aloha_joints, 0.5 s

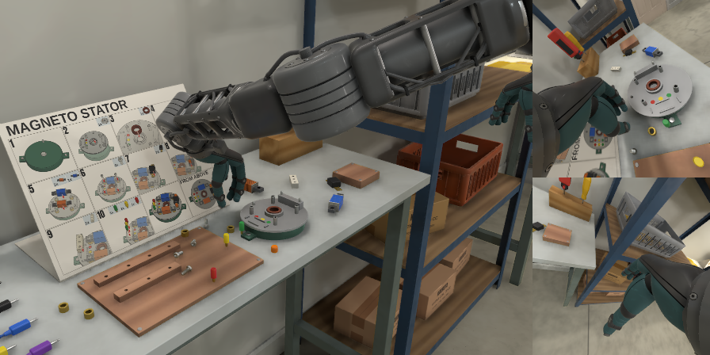R joints 77 31 -103 131 33 -91 103, 384 -29 169, 0 0 -100, 100 1 0, 96, tips 15 -12 123, 21 106 124, 4 106 125, -13 107 122. L joints 5 68 -15 64 112 -63 -84, 438 598 53, -1 0 -100, -66 75 1, 22, tips 15 -28 125, 24 -65 126, 6 -65 126, -10 -41 66. Torso joints 468. Base. Camera -501 780 529, 88 -25 -41, -27 -96 1
[0.081, 1.185, -0.258, 1.116, 1.958, -1.103, -1.462, 0.23, 0.015, -0.028, 0.125, 0.024, -0.065, 0.126, 0.006, -0.065, 0.126, -0.010, -0.041, 0.066, 1.346, 0.545, -1.792, 2.278, 0.576, -1.588, 1.805, 1.00, 0.015, -0.012, 0.123, 0.021, 0.106, 0.124, 0.004, 0.106, 0.125, -0.013, 0.107, 0.122, 0.468, 0.000, 0.000, 0.000]

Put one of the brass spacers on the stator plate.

[-0.448, 1.389, -0.039, 1.369, 2.187, -0.667, -1.189, 0.23, 0.015, -0.028, 0.125, 0.024, -0.065, 0.126, 0.006, -0.065, 0.126, -0.010, -0.041, 0.066, 1.346, 0.544, -1.793, 2.277, 0.575, -1.588, 1.805, 1.00, 0.015, -0.012, 0.123, 0.021, 0.106, 0.124, 0.004, 0.106, 0.125, -0.013, 0.107, 0.122, 0.468, 0.000, 0.000, 0.000]
